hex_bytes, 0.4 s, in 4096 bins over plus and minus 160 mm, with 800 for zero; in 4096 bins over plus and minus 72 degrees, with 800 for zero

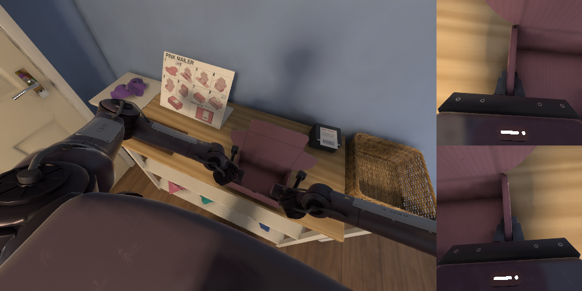R 276 673 246, 25 82 52, 90 0 -43, 10. L 72 676 340, 23 84 50, 91 0 -42, 9. Base. Camera 702, 0 82 57, 100 0 0

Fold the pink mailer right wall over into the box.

7D77F9831800800800EE47FD7FE7F9800800800EBE800800800
